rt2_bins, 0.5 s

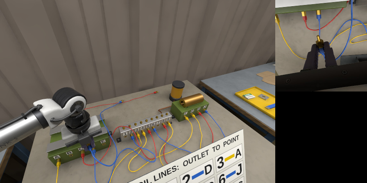R 549 45 180, 0 1 -100, 14 -99 -1, 15. Base. Camera 250 -32 629, 74 -30 -61, -37 -93 0

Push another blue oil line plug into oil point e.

0 148 95 51 129 128 103 255 128 128 128
